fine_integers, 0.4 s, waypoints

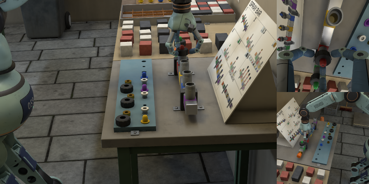R 594 108 99, 0 0 -100, -95 30 0, 47, tips 0 -32 132, 27 15 132, -27 16 133. Base. Camera 447 -1407 647, -1 91 -41, 100 -1 -4
59437,10784,9919,-18518,25298,12,4688,0,-3178,13233,2683,1536,13223,-2749,1565,13252,0,0,0

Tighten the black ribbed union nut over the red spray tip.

59439,10799,9920,-21860,22476,26,4712,0,-3197,13233,2698,1513,13209,-2720,1627,13239,-16,-9,0
